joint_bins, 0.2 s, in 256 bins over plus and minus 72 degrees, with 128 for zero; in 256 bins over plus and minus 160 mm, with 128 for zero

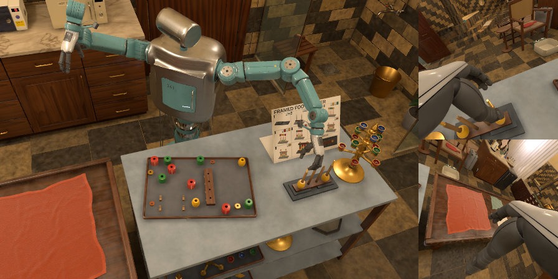R joints 123 58 -54 93 84 -115 31, 445 -363 1315, 0 0 -100, 100 0 0, 96, tips 15 -12 123, 21 106 124, 4 106 125. L joints 62 115 -74 78 126 -37 7, 325 730 1023, 27 -25 -93, -68 -73 0, 56, tips 15 -11 125, 23 -82 126, 7 -82 126. Torso joints 290. Base. Camera 1449 569 2281, -64 -18 -75, -35 94 7

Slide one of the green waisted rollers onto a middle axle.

128 128 128 128 128 128 128 255 128 128 128 128 128 128 128 128 128 134 121 132 126 128 115 107 150 128 128 128 128 128 128 128 128 128 128 128 128 128
